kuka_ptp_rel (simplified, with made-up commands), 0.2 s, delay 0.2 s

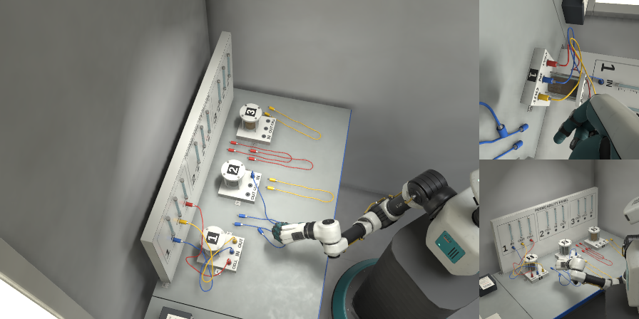R joints 0 14 117 -33 -71 -18, 425 -425 127, 4 -82 -57, 100 5 0, 13, tips 15 27 124, 15 65 125, 7 44 74, -10 40 66, -21 39 60. Torso joints 312. Base. Camera 904 127 1762, -26 -46 -85, -86 51 -1

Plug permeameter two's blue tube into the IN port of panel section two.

PTP_REL {A1 0.62, A2 0.96, A3 -6.00, A4 -0.24, A5 4.63, A6 3.07}
